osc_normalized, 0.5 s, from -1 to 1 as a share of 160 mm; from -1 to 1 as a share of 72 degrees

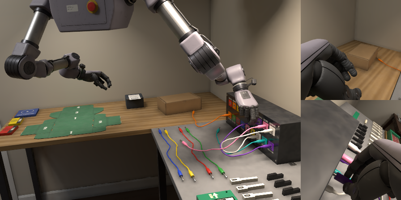R 189 -607 138, 2 -4 -100, -88 -48 0, 6, tips 15 38 123, 22 60 125, 5 58 124, -12 43 56, -28 40 51. L 258 132 253, 11 -66 -75, -97 8 -21, 22, tips 15 -28 124, 22 -65 125, 5 -66 125, -11 -40 66, -27 -38 59. Base. Camera -987 -616 596, 89 36 -29, 36 -93 -6

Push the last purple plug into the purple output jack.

[-0.011, 0.008, -0.016, 0.000, 0.000, 0.000, 1.00, -0.039, -0.208, 0.109, 0.012, 0.138, 0.060, 0.000, 0.100, 0.050, 0.000, 0.000, 0.000, 0.000, 0.000, 0.000, 0.000, 0.000, 0.000, 0.000, 0.000, 0.000, 0.53, 0.000, 0.000, 0.000, 0.000, 0.000, 0.000, 0.000, 0.000, 0.000, 0.000, 0.000, 0.000, 0.000, 0.000, 0.000, 0.000, 0.000, 0.000]
